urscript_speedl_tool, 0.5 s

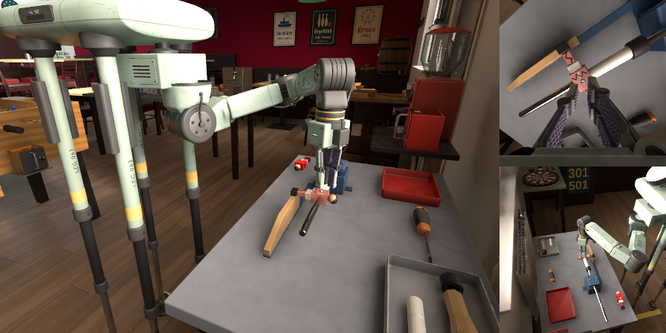R 180 283 630, 0 100 0, 84 0 55, 16. Base. Camera 1177, 0 36 93, 100 1 0

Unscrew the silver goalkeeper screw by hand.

speedl(in_tool([0.001, 0.001, 0.032, -0.01, 0.01, 0.08]), a=5)
rq_move(221)
set_base([0.000, 0.000, 0.000])
